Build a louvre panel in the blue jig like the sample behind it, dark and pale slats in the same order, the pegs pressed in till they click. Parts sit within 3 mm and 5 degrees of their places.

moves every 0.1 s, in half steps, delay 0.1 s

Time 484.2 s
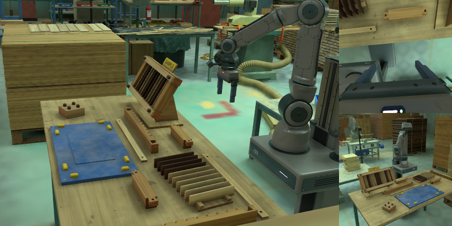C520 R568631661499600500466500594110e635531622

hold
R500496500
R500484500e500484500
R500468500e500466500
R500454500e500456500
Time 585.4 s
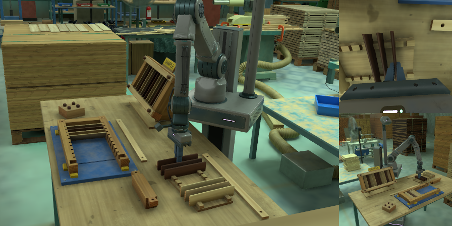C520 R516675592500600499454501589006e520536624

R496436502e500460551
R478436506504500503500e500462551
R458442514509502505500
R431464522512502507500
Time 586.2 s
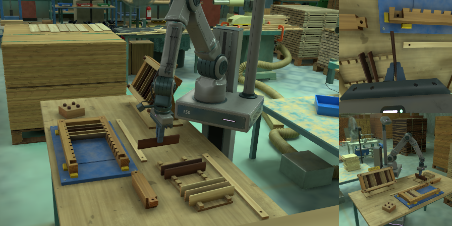C520 R494658599493599512457486589006e517527637

R394498534519502511500
R393496536519502511500
R392496535520502513500e467526492
R394496534520504513500
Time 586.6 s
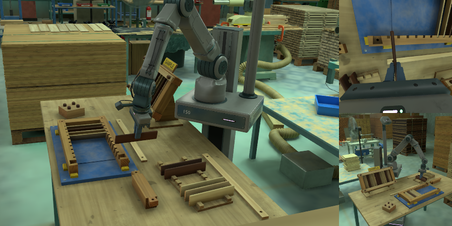C520 R471657606486596525460471587006e511531636

R394496534519504511500
R394496534519502511500
R392496535519502511500
R394496534519504511500
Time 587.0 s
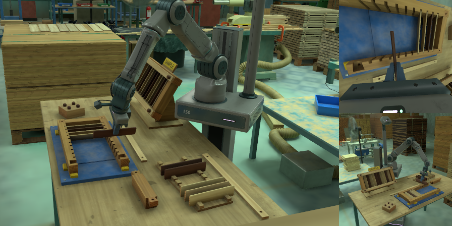C520 R449656614480590539465456583006e503538633

R398498536516504510500
R412510538515502508500
R430522539512502507500
R455530531
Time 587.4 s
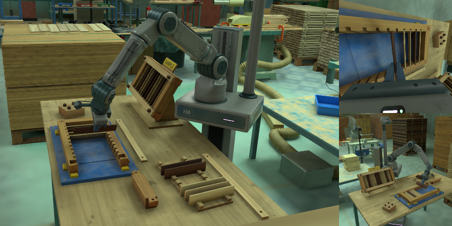C520 R429657621476583550471445578006e495548631

R475530526
R490520516e487512504
Re493504503
hold
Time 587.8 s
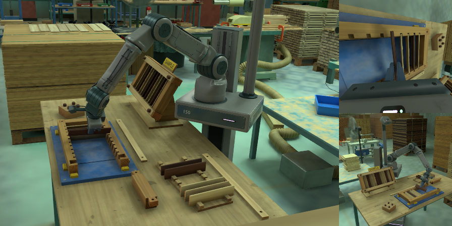C520 R423663626474582551472443577006e491553630

hold
R501504502501498502500
R500508504
R499512507
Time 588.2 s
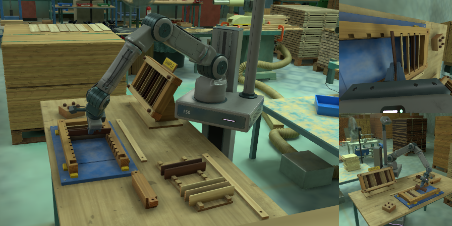C520 R424663626473582551471443577006e491553630

R495516509
R498514510
R502512508
R501512511
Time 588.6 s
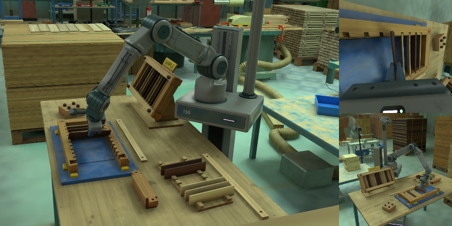C520 R423666628473582551471443577006e490555630

R495520513501502497500
R492528520504506494500
R491534522505506491500
R491534522503504492500
